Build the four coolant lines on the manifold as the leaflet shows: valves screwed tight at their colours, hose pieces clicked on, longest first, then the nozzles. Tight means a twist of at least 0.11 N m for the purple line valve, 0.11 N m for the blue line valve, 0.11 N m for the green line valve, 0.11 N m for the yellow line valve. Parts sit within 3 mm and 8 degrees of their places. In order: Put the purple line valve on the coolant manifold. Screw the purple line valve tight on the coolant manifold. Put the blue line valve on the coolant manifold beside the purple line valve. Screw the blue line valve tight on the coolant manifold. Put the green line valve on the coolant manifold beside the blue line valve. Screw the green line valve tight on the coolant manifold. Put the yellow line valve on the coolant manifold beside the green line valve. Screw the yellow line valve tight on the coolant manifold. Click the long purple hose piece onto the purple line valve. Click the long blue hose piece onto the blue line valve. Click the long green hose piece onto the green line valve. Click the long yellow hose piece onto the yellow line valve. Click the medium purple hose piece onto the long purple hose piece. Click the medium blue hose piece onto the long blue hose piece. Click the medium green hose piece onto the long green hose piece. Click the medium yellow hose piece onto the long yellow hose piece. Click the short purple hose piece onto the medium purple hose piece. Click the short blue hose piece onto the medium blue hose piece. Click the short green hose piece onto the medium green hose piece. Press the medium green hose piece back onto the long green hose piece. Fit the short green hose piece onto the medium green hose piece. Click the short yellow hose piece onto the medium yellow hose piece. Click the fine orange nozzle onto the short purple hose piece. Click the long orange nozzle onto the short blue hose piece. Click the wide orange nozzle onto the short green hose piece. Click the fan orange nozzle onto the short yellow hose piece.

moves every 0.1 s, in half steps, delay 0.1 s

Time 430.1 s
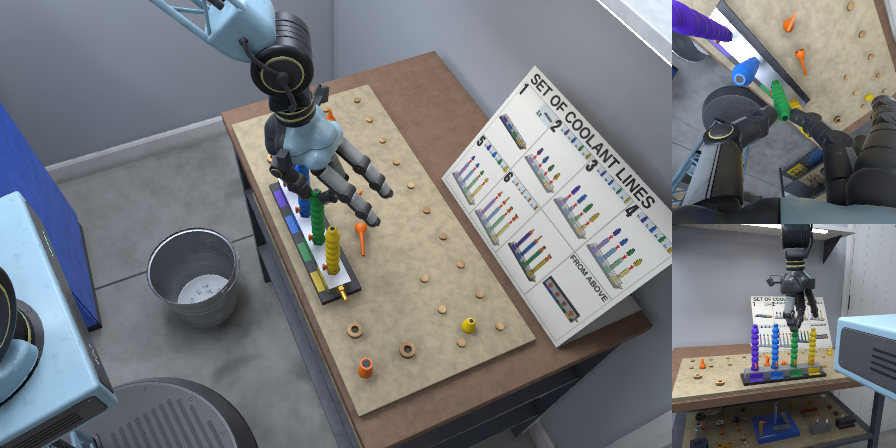C556 R489690385513599494591485462013t500480676i530615664m500516678r470615665e397540381

Rt500509497i500497502m500488495r500498502
R500498500t500507497m500490496r500497502
Rt500502500i500499500m500497499r500499500
R500500500t500499500i500502498m500501500r500501499
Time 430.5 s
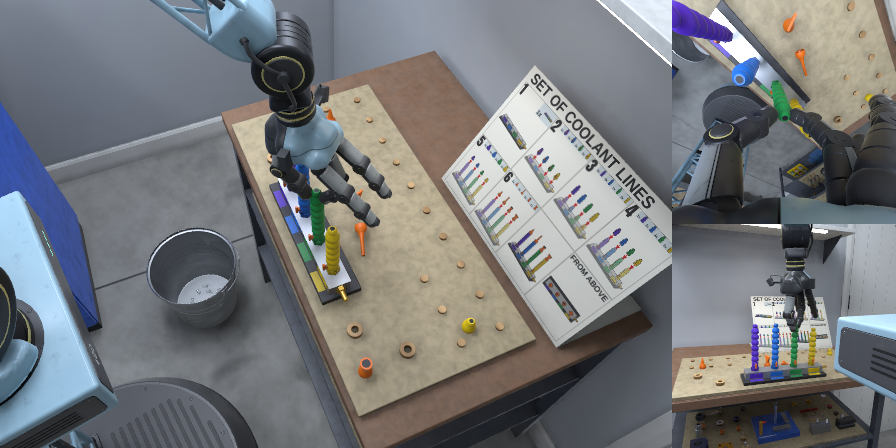C556 R489690385513599494591486462012t500480676i530613666m500516678r470613667e397540381

Ri500503498r500503498
R500496500t500498500m500501500
R500488500
R501476498t500496500m500503499
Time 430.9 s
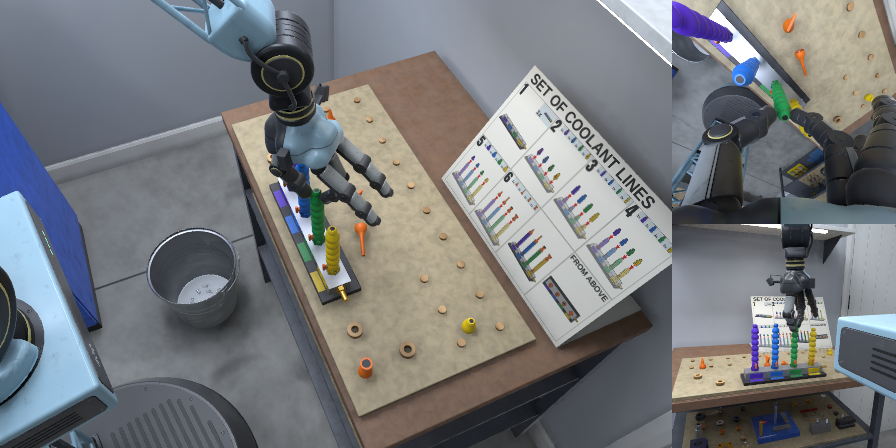C556 R489689385513599494591485462016t500478676i530615664m500518679r470615665e397540381

R510458493500498500500t500494500i500503498m500507500r500503498
R523446485t500493500i500506496m500508500r500506495e493482475
R551450468500496503500t500496500i500507495m500506500r500507494e521486478
R576464454500492503500i500505496e551498488
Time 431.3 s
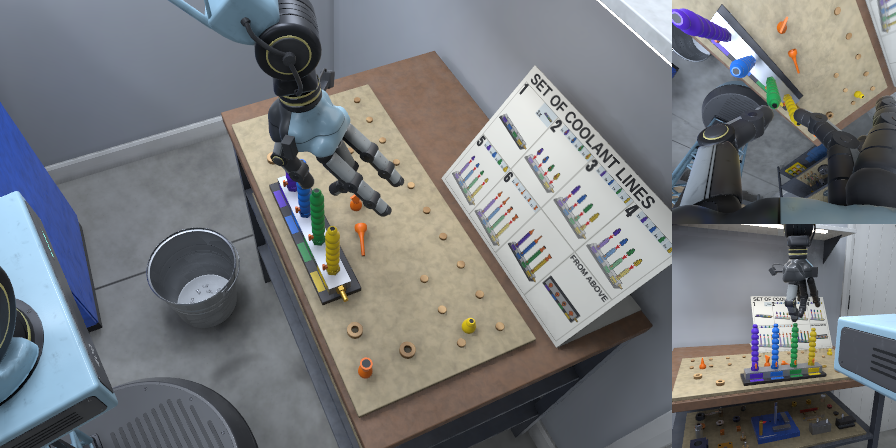C556 R493680383514599494592485463029t500472676i530621661m500525678r470619662e395536376

R587488450502492504500r500505496e561520515
R583508452502492504500i500502498r500505496e565534533
R579520454500492503500r500504496e575532523
R577528452500494500500e581526508
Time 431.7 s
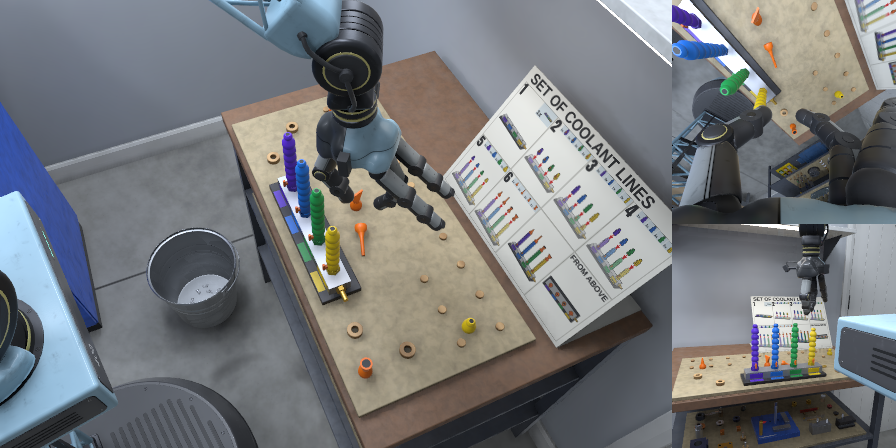C556 R510678372510599496594489469031t500471676i530623658m500527678r470623659e407540378

R577532453502494501500i500502498r500503497e584526500
R576538454502494501500i500503497r500503497
R578548455502494501500
R580556452502492501500
